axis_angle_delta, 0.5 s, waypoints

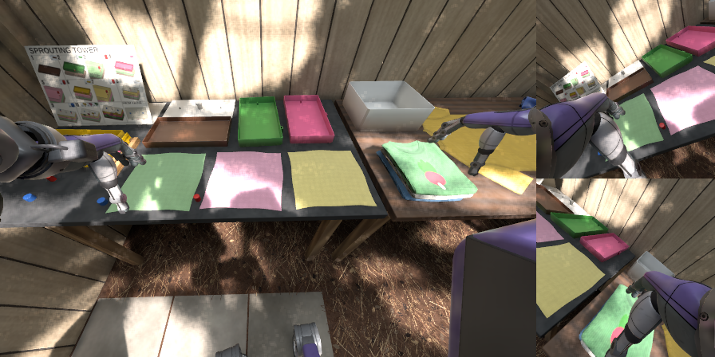R 393 -532 176, 0 0 -100, 100 0 0, 96, tips 15 -12 123, 21 106 124, 4 106 125, -13 107 122. L 438 204 204, 0 0 -100, -100 0 0, 96, tips 15 12 123, 21 -106 124, 4 -106 125, -12 -107 122. Base. Camera 168 -16 483, 61 -13 -78, -21 -98 0

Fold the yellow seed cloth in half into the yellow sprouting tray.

right position: 0.0 0.0 0.0; rotation: -0.79 0.49 0.38 0.1
left position: 0.0 0.1 0.0
base: 1.8 -8.1 -4.7
